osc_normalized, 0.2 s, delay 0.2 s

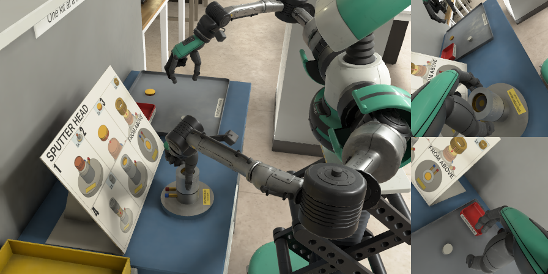R 494 -249 1012, 0 0 -100, 96 26 0, 50, tips 15 14 124, 23 79 125, 6 79 125, -10 40 66, -22 39 60. L 461 144 946, 0 1 -100, -13 99 1, 65, tips 15 -7 124, 23 -86 126, 6 -87 126, -10 -40 66, -22 -39 59. Base. Camera 417 956 1643, 0 -81 -58, -100 -3 3

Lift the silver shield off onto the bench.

[0.000, 0.000, 0.000, 0.000, 0.000, 0.000, -0.05, 0.000, 0.000, 0.000, 0.000, 0.000, 0.000, 0.000, 0.000, 0.000, 0.000, 0.000, 0.000, 0.000, 0.000, 0.000, 0.000, 0.000, 0.000, -0.003, 0.008, -0.633, -0.35, 0.000, 0.000, 0.000, 0.000, 0.000, 0.000, 0.000, 0.000, 0.000, 0.000, 0.000, 0.000, 0.000, 0.000, 0.000, 0.000, 0.000, 0.000]
